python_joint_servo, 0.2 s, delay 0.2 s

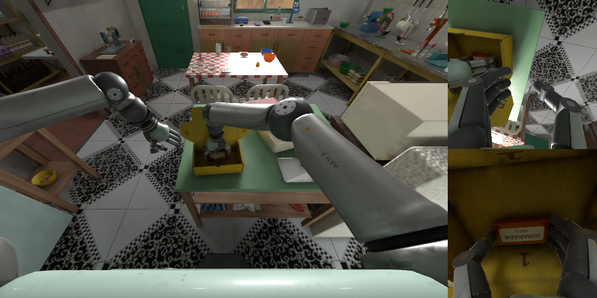R joints 91 -9 -122 51 -61 14 61, 641 36 31, 12 0 -99, -8 100 -1, 89, tips 0 -55 145, 23 52 146, 0 52 146, -23 51 146. L joints 98 52 -96 105 -72 2 59, 569 232 175, 20 -20 -96, -8 97 -21, 40, tips 0 30 145, 23 -28 147, 0 -28 147, -23 -27 147. Torso joints 717. Base. Head 0 49. Camera 134 2 661, 66 0 -75, 0 -100 0
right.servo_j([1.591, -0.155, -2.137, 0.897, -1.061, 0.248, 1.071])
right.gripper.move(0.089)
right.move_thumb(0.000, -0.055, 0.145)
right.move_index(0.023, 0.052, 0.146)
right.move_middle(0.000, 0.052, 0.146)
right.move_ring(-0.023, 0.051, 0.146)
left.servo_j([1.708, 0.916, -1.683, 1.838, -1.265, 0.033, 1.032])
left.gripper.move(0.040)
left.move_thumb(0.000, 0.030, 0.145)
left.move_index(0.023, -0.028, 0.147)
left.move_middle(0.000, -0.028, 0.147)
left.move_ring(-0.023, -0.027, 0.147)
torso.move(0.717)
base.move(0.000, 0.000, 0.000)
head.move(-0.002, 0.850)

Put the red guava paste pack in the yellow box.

right.servo_j([1.590, -0.156, -2.137, 0.894, -1.060, 0.250, 1.070])
right.gripper.move(0.105)
right.move_thumb(0.000, -0.063, 0.145)
right.move_index(0.023, 0.060, 0.146)
right.move_middle(0.000, 0.060, 0.146)
right.move_ring(-0.023, 0.060, 0.146)
left.move_ring(-0.023, -0.028, 0.147)
head.move(0.000, 0.849)
